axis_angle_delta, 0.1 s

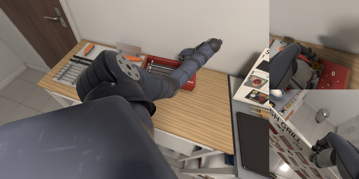R 416 -375 334, -16 14 -98, 73 -65 -21, 0, tips 15 39 124, 21 54 125, 3 50 126, -13 47 121, -27 50 109. L 568 535 84, 1 0 -100, 23 -97 1, 24, tips 15 -27 124, 24 -66 125, 6 -66 125, -10 -40 66, -21 -39 59. Base. Head 73 56. Camera 72 67 645, 17 53 -83, 95 -30 0

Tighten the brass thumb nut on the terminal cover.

right position: 0.0 0.0 0.1; thumb: -0.3 1.5 -0.6; index: -0.1 -0.8 -0.3; middle: 0.1 -0.6 -0.3; ring: 0.1 -0.1 -0.1; little: 0.0 0.0 0.0
left position: -0.1 -0.1 0.1; rotation: 0.01 0.04 1.00 12.0; gripper: 1.8; thumb: 0.0 -0.2 0.0; index: 0.0 0.4 0.0; middle: 0.0 0.4 0.0; ring: 0.0 0.0 0.0; little: 0.0 0.0 0.0
base: 0.0 0.0 0.0
head: -0.1 0.0
